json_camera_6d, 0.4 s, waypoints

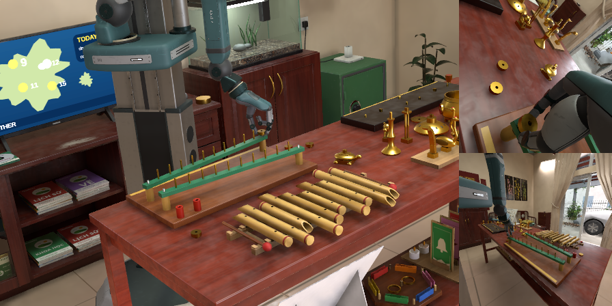R 103 -72 2061, 10 93 36, 94 3 -34, 12, tips 14 27 124, 16 64 126, 7 44 73. Base. Camera 1551, -10 -93 -36
{"arm": {"position": [0.103, -0.072, 2.061], "rotation": [0.323, -0.369, 0.872, 0.942, 0.032, -0.335], "gripper": 0.012, "thumb": [0.014, 0.027, 0.124], "index": [0.016, 0.064, 0.126], "middle": [0.007, 0.044, 0.073]}, "base": [0.000, 0.000, 0.000]}

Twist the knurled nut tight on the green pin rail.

{"arm": {"position": [0.103, -0.072, 2.061], "rotation": [0.323, -0.370, 0.871, 0.942, 0.032, -0.335], "gripper": 0.020, "thumb": [0.013, 0.022, 0.124], "index": [0.018, 0.070, 0.126], "middle": [0.007, 0.044, 0.073]}, "base": [0.000, 0.000, 0.000]}
